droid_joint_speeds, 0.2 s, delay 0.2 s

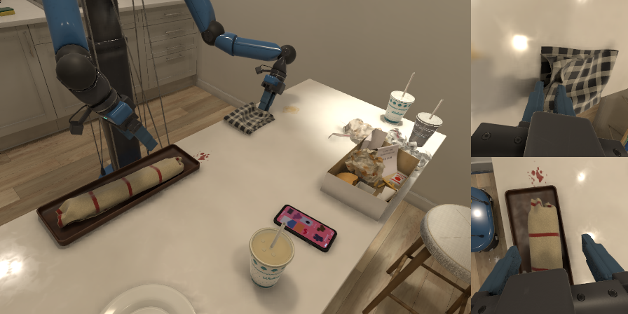R joints 19 28 86 31 -110 -101, 602 -279 1075, 18 46 -87, 98 2 21, 94. L joints 24 25 68 32 -100 -21, 560 304 949, 8 -53 -85, -3 -85 53, 20. Torso joints 808. Base. Camera 1208 -597 1560, -51 59 -63, 71 70 9

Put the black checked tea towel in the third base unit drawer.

[0.00, 0.00, 0.00, 0.00, 0.00, 0.00, 0.00, -0.07, -0.09, 0.53, -0.32, -0.19, 0.15, 0.39, 0.000, 0.000, 0.000, 0.00]
